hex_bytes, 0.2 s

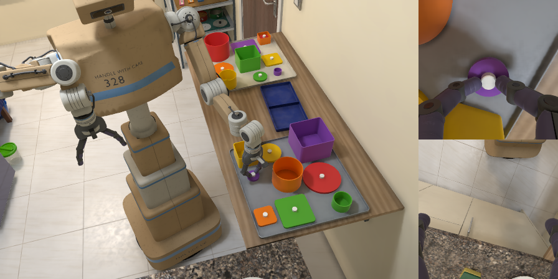R -425 854 743, 0 100 0, 87 0 48, 126, tips 0 -74 146, 0 74 147. L 72 1166 858, 2 100 -2, -81 0 -58, 14, tips 0 16 145, 0 -15 146. Base. Camera 2095, -7 74 67, 100 9 0

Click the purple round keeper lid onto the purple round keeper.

8008008008008008000008008008008008008008027F679C800800800FF2800800800800800800800800800
